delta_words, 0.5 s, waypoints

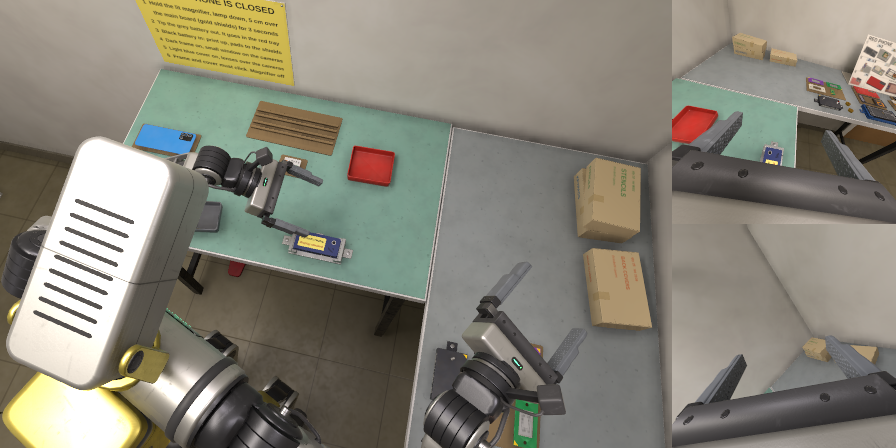R 292 586 136, 70 7 71, 65 35 -67, 110. L -49 815 392, 88 44 -19, -21 -1 -98, 110. Base. Camera 1038, 1 92 40, 100 -1 0

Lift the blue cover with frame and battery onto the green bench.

R right 0 L left 19 down 129 away 1 tipaway 3 cw 1 tipleft 11 B500500500
